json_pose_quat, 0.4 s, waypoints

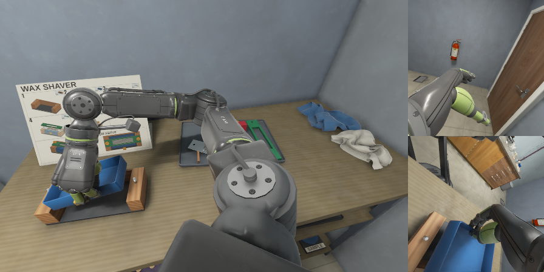R 414 -202 126, 27 -4 -96, -42 89 -15, 0, tips 18 40 125, 28 51 125, 7 54 125, -10 43 56, -22 42 51. L 463 259 493, 78 -35 -52, -51 -84 -19, 96, tips 15 12 123, 21 -106 124, 4 -106 125, -13 -107 122, -28 -104 102. Base. Head -67 40. Camera 56 -78 520, 30 -71 -64, -92 -40 0
{"right": {"position": [0.414, -0.202, 0.126], "rotation": [0.130, -0.225, 0.964, -0.049], "gripper": 0.000, "thumb": [0.018, 0.040, 0.125], "index": [0.028, 0.051, 0.125], "middle": [0.007, 0.054, 0.125], "ring": [-0.010, 0.043, 0.056], "little": [-0.022, 0.042, 0.051]}, "left": {"position": [0.463, 0.259, 0.493], "rotation": [0.046, 0.827, -0.279, 0.486], "gripper": 0.096, "thumb": [0.015, 0.012, 0.123], "index": [0.021, -0.106, 0.124], "middle": [0.004, -0.106, 0.125], "ring": [-0.013, -0.107, 0.122], "little": [-0.028, -0.104, 0.102]}, "base": [0.000, 0.000, 0.000], "head": [-1.164, 0.694]}

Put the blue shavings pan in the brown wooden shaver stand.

{"right": {"position": [0.414, -0.203, 0.119], "rotation": [0.213, -0.188, 0.958, -0.025], "thumb": [0.021, 0.073, 0.108], "index": [0.020, 0.036, 0.118], "middle": [0.005, 0.042, 0.118], "little": [-0.021, 0.042, 0.051]}, "left": {"position": [0.462, 0.258, 0.493], "rotation": [0.046, 0.827, -0.278, 0.487]}}
